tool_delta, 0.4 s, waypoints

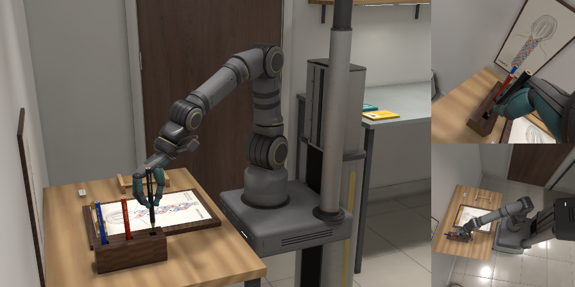R -154 473 975, 9 97 -23, -94 1 -34, 5, tips 13 30 104, 18 48 105, 4 47 105. Base. Camera 613, 0 32 95, 100 1 0

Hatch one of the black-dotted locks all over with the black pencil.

R402494464499529482495t501508498i500496499m500497499 B500500500
